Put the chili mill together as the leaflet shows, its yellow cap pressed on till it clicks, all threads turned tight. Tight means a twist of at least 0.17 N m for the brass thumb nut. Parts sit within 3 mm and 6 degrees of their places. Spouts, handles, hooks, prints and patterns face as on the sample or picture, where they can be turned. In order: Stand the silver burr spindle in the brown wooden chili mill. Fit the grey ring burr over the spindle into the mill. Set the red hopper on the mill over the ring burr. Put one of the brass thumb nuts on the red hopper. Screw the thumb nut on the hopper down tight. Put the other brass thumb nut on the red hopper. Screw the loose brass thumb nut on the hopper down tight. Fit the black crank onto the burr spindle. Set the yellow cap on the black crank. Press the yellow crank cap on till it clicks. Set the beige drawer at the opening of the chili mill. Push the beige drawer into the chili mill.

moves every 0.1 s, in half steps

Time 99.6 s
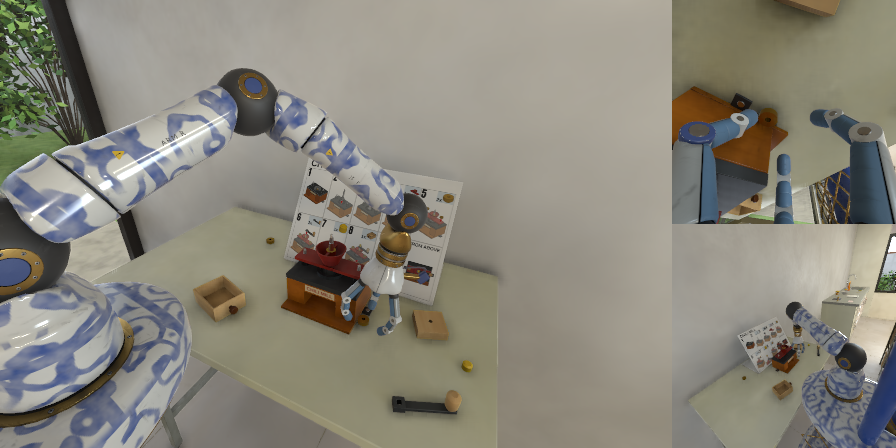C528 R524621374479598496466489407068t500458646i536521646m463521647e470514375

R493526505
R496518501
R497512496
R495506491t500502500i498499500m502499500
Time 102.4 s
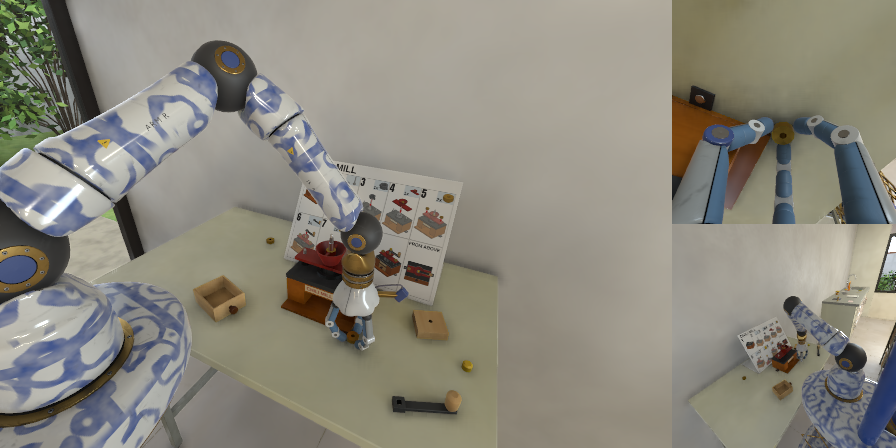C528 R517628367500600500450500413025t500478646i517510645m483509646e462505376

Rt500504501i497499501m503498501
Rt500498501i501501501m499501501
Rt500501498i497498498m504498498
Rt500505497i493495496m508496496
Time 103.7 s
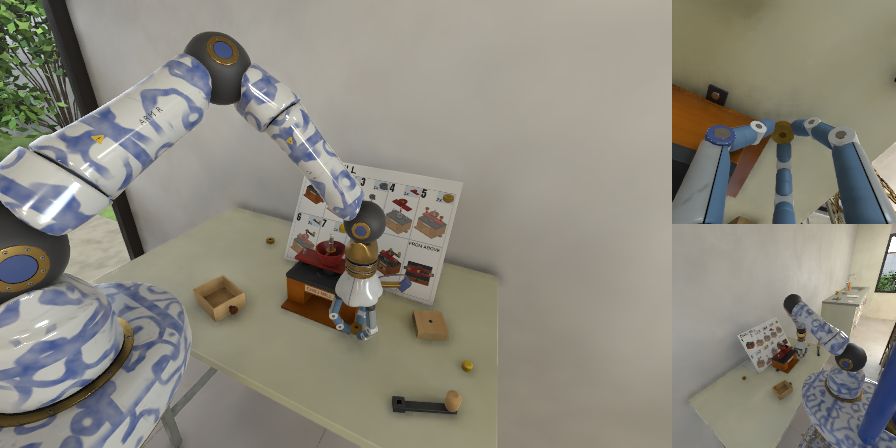C528 R519621368500600500454500411021t500480645i515509645m485508645e460502375

R529416514500460500500
R518412516500448500500
R506414529500440500500
R499420542500438500500
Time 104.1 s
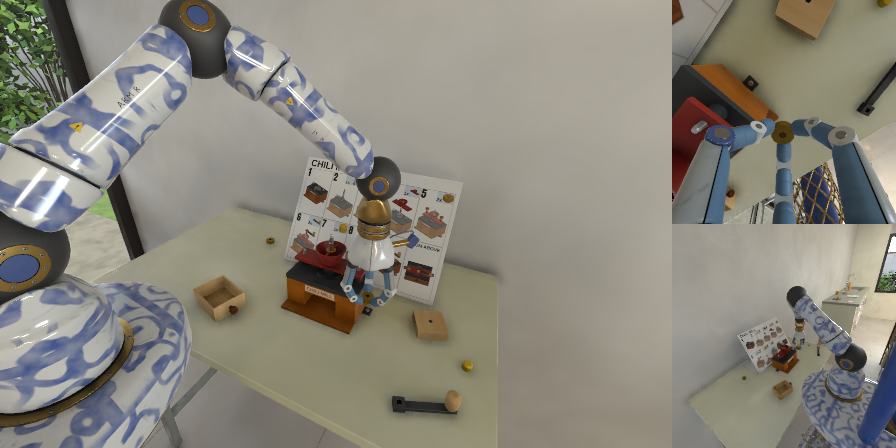C528 R523602372501600500490500400021t500480645i515509645m485508645e456492370

R493428558500440500500
R487432567500446500500
R487448567500458500500
R490470561500470500500
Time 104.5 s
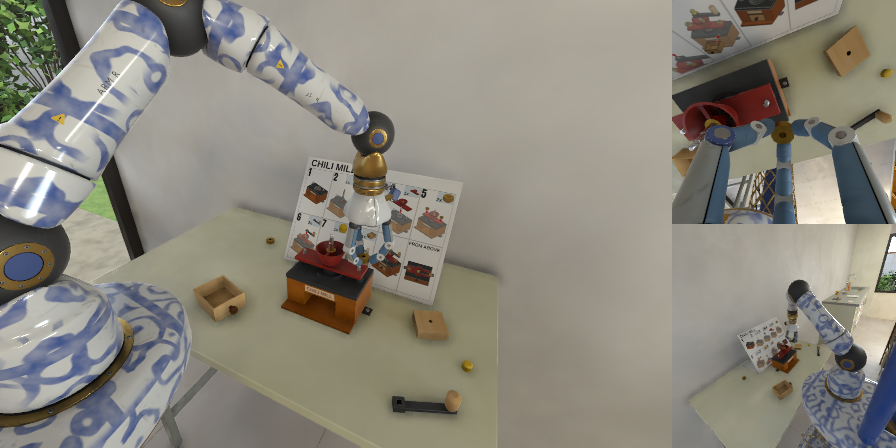C528 R521587386501600500530500405021t500480645i515509645m485508645e450486368

R495506540500480502500
R497534520500488502500
R499542508500494500500
R500536502
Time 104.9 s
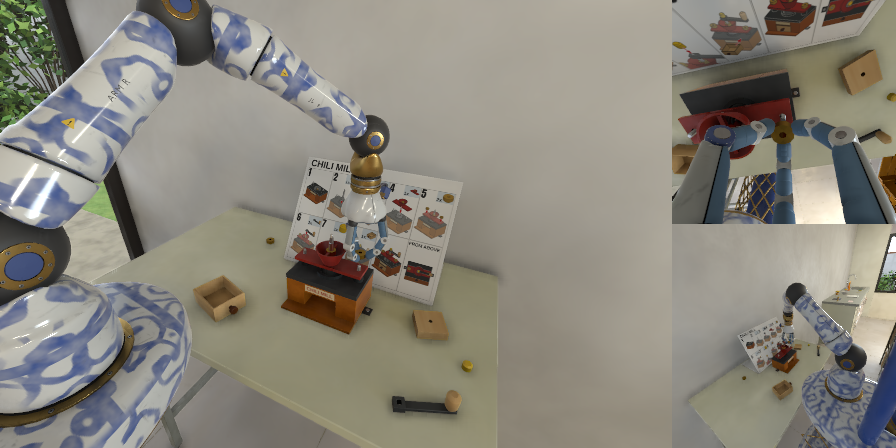C528 R520592392501600500540499409021t500480645i515509645m485508645e451490371

R500520500
hold
Rm507494496
hold
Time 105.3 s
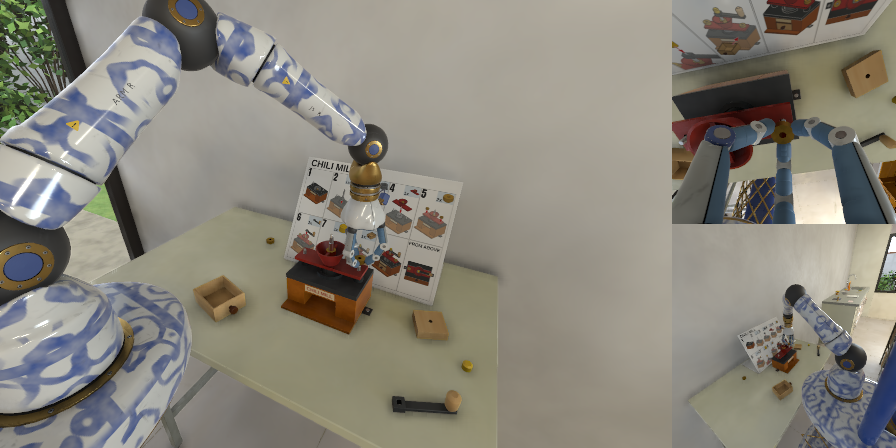C528 R520595392501600500540500409021t500480645i515509645m485508645e452491371

R500500500
R500502498502500500500
R500502498502500502500
R500504498
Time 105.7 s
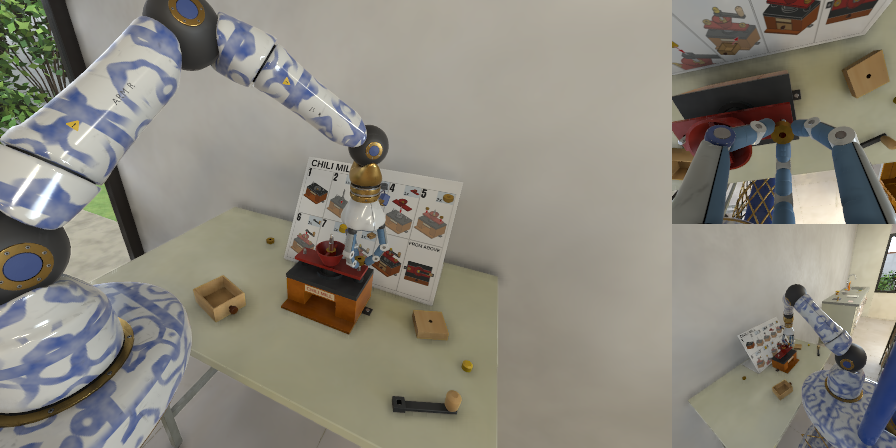C528 R520595391500600501540501408021t500480645i515509645m485508645e452491371

R500508500
R500510500
R500510500e499508508
R500510500
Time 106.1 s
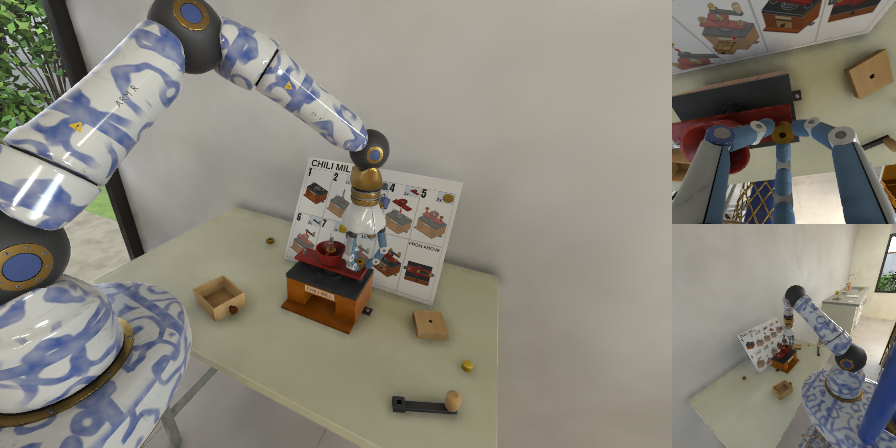C528 R520597391500600501540501409021t500480645i515509645m485508645e453492372

R500508500
R500508500
R500510500
R500498500
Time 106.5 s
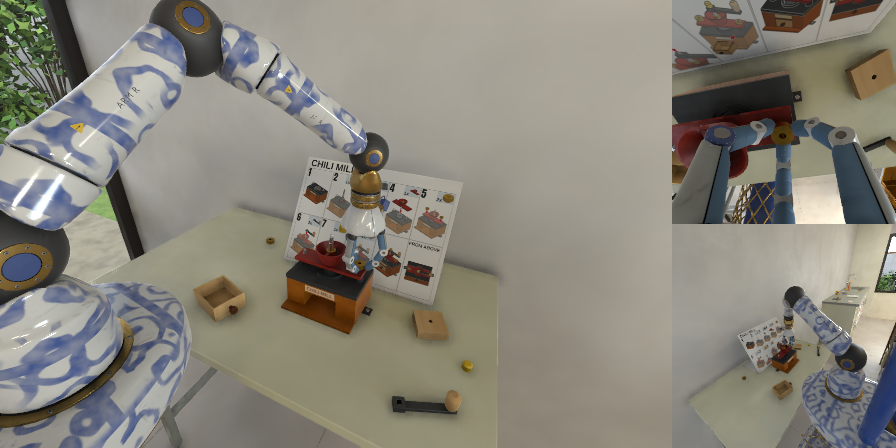C528 R520598391500600501540501408020t500480645i515509645m485508645e453493373

hold
hold
Ri494494497m507495496
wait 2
R500500500500522500500
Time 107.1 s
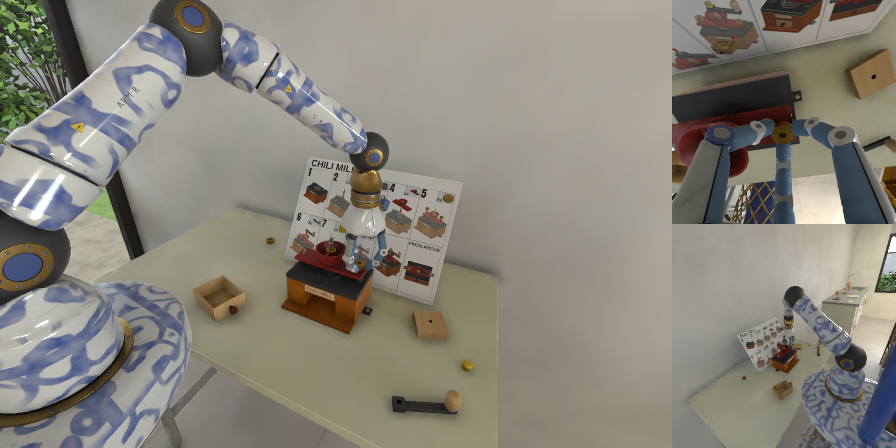C528 R520598391500600501540501409021t500480645i515509645m485508645e453493372

R500500500500544500500
R500500500500552500500
R500500500500552500500t500506498i495496498m505496498
R500500500500552500500t500502499i498499499m502499499
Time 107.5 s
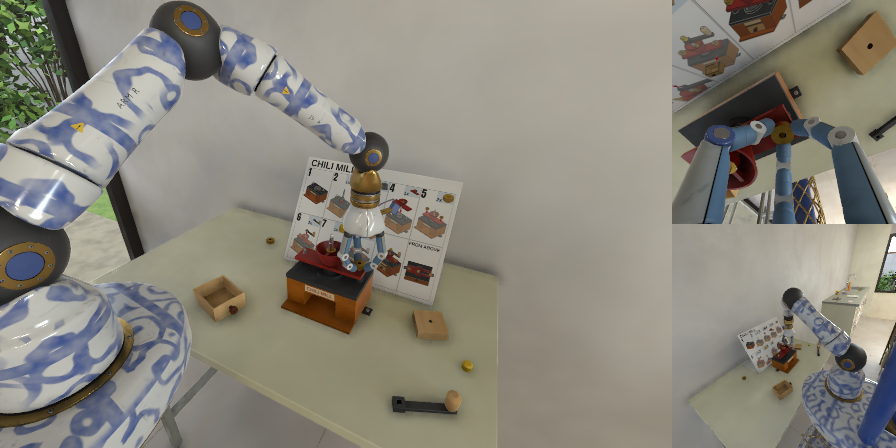C528 R520598391500600501505501400021t500480646i515509645m485508645e451494375

R500500500500550498500t500499500i501500500m499500500
R500500500500532498500i501500500
R500500500500508500500
R500498500500486502500m500500499
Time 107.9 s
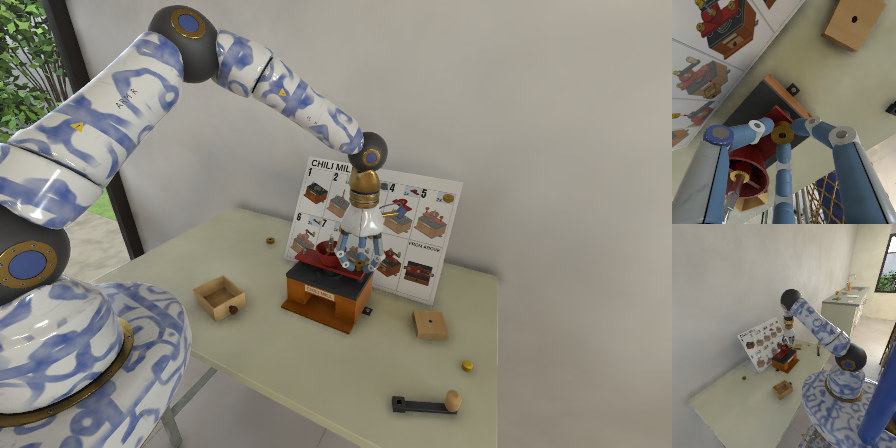C528 R520598391500600501482501402024t500478646i516509645m484509645e450495376

R500496502500472500500t500498500i502501500m498501500
R500496498502470500500t500493500i507504500m493504500
R501498494506472501500t500496501i506503501m495503501
R501498492508480499500t500493501i508505501m492505501
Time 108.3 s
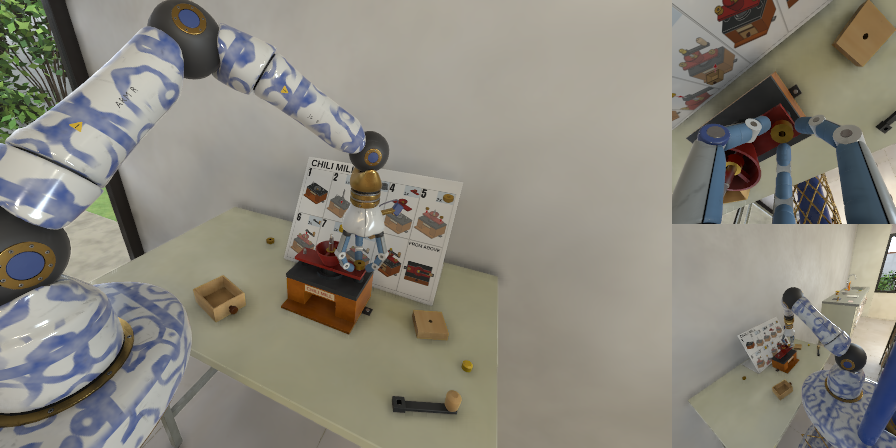C528 R520598391500600503503503400034t500473646i521512646m479512646e451493374

R499498492510490499500t500497501i504503501m496503501
R499498494512496502500t500494500i506504500m493504500
R501500492514500502500t500498500i502501500m497502500
R501500490516500502500t500494500i506503500m494503500
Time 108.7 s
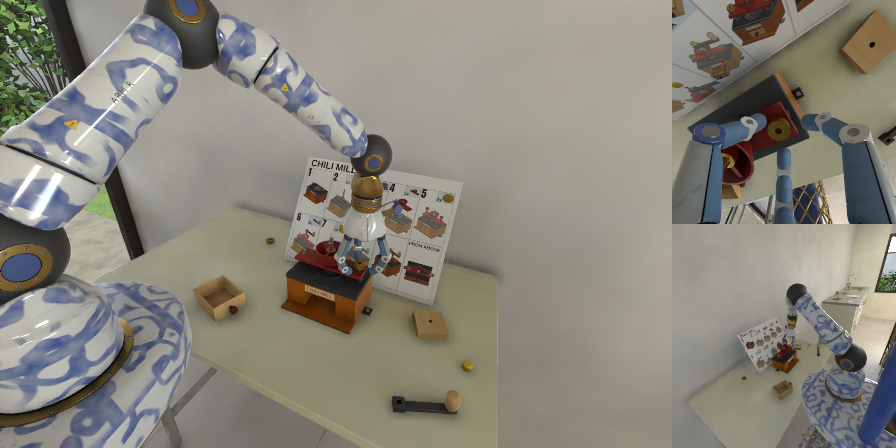C528 R520597390499599511507511401047t500468647i527516646m473516646e453490369

R499500490518500500500t500498500i503501500m498501500
R501502492520500501500t500494500i506504500m494503500
R501504494520500503500t500498500i502502500m498501500
R499508492520500503500t500493500i506504500m494504500
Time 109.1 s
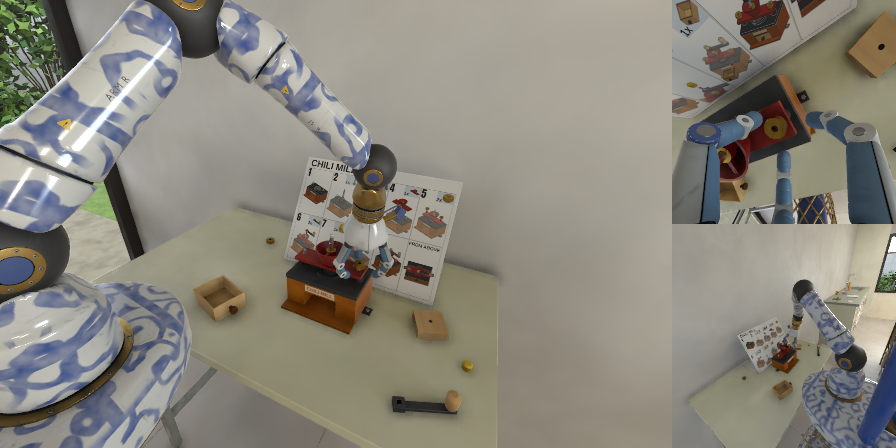C528 R520598388498597525507526404058t500463647i532519646m468518646e457487363

R499514492520500503500
R501520494520500501500
R501524494518500500500
R501514496512500502500
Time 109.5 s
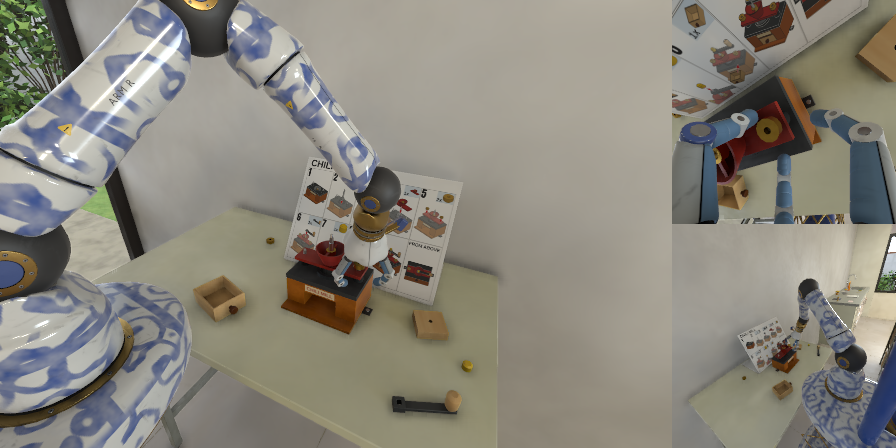C528 R520602387497592539507539408068t500458647i536521646m464521646e464487357

R500504498
hold
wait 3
R498500500
R498502500
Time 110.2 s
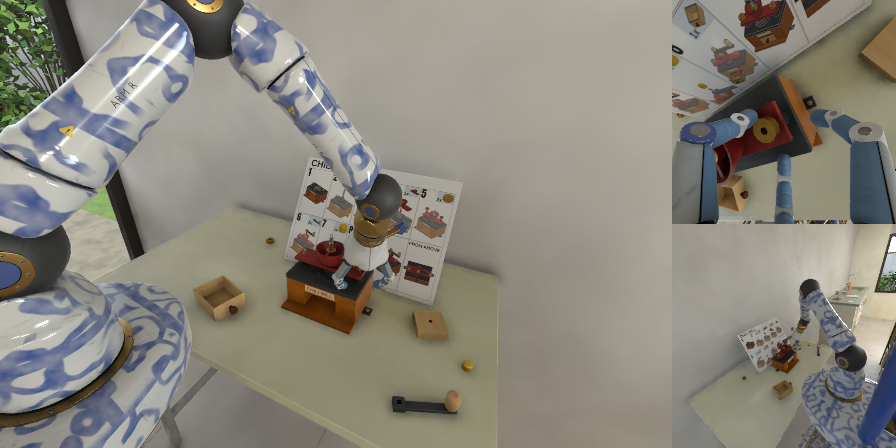C528 R520602387497591541506541409068t500458647i536521646m464521646e465487356

hold
hold
hold
R516498488
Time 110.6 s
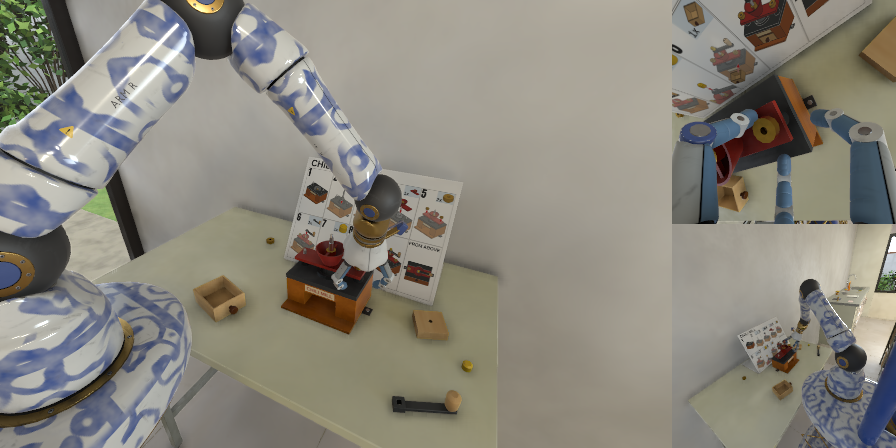C528 R520603387497591541507541409068t500458647i536521646m464521646e465487356

R527498477
R526500471
R514500466t500504499
R498498466t500507499
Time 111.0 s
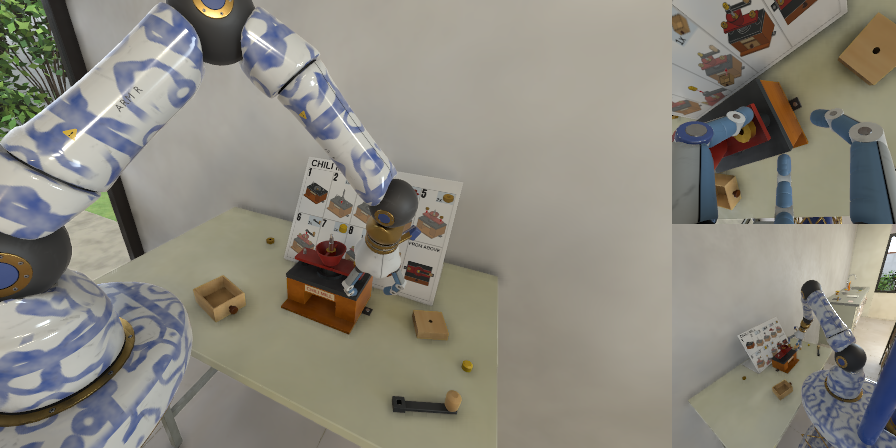C528 R525603381497591541506541409071t500453647i536521646m464521646e468489354

R482498467t500508499
R466500480t500506499
R460502495500496500500
R468500510e483490508
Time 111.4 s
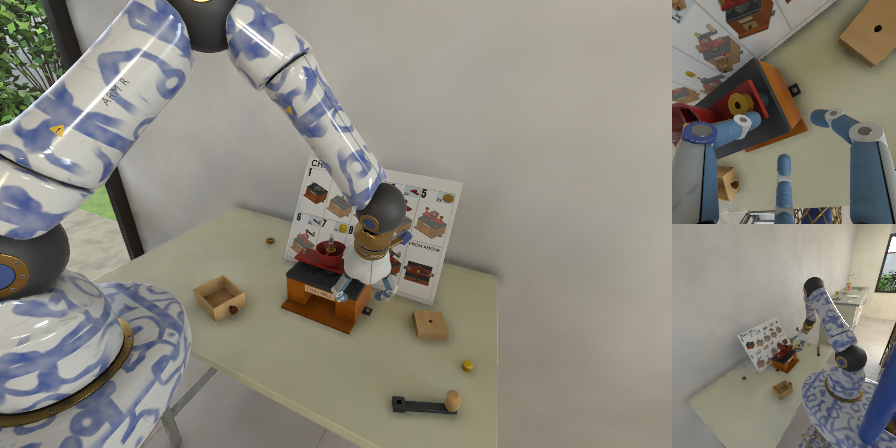C528 R519603378497591541507541409065t500462646i536521646m464521646e466485352

R475500521t500498500
R488500531t500497501
R502500533t500495501
R517500526t500494501
